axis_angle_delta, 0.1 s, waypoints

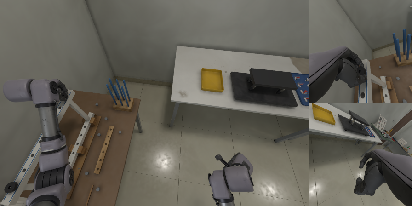R 261 -379 205, 0 0 -100, 42 -91 0, 17, tips 15 24 109, 23 69 110, 5 44 74, -11 40 66, -27 37 60. L 638 393 362, 0 0 -100, -99 -15 0, 24, tips 17 -28 124, 22 -65 125, 5 -67 125, -12 -42 56, -27 -39 52. Base. Head -6 60. Camera 226 -8 923, 50 -6 -87, -11 -99 0

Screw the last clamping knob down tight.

right position: 0.1 0.0 0.0; rotation: -0.50 0.14 -0.86 0.9; gripper: 1.8; thumb: 0.0 0.0 0.0; index: 0.0 -0.1 0.0; middle: 0.0 0.0 0.0; ring: 0.0 0.0 0.0; little: 0.0 0.0 0.0
left position: 0.0 0.1 0.1; rotation: -0.02 -0.02 -1.00 27.0; gripper: 1.0; thumb: 0.1 -2.7 -1.1; index: -0.1 1.5 -0.5; middle: 0.0 1.5 -0.6; ring: 0.0 -0.2 0.0; little: 0.0 0.0 0.0
base: 0.0 0.0 0.0
head: 0.2 0.0
